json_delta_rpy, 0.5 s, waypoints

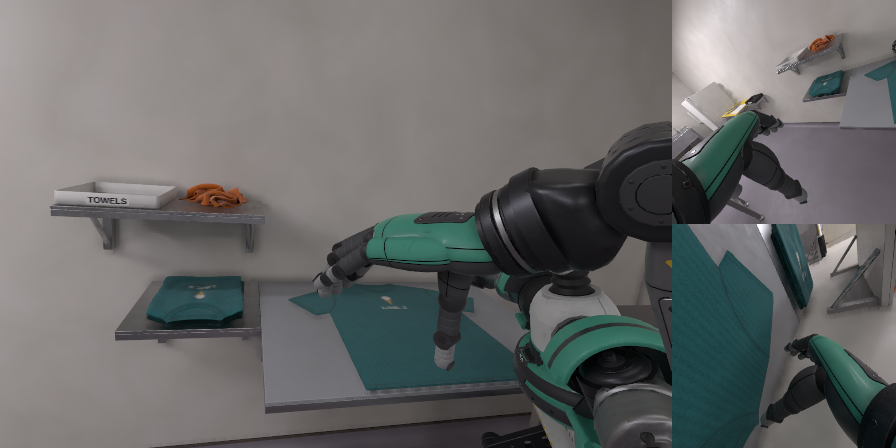R 629 -573 919, 20 -43 -88, 89 45 -1, 96, tips 15 -12 123, 21 106 124, 4 106 125, -13 107 122, -28 104 102. L 405 449 1212, 24 -27 -93, -88 36 -33, 96, tips 15 12 123, 21 -106 124, 4 -106 125, -13 -107 122, -28 -104 102. Base. Camera 388 776 1354, 22 -96 -19, -97 -24 9

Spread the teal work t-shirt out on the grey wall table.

{"right": {"position": {"x": 0.5, "y": -0.3, "z": 0.0}, "thumb": {"thumb_x": -0.1, "thumb_y": 0.1, "thumb_z": 0.0}, "index": {"index_x": 0.0, "index_y": -0.1, "index_z": 0.0}, "middle": {"middle_x": -0.1, "middle_y": -0.1, "middle_z": 0.0}, "ring": {"ring_x": 0.0, "ring_y": -0.1, "ring_z": 0.0}, "little": {"little_x": 0.0, "little_y": -0.1, "little_z": 0.1}}, "left": {"position": {"x": 87.0, "y": -215.6, "z": -81.3}, "rotation": {"roll": -12.5, "pitch": 31.9, "yaw": 1.8}}}
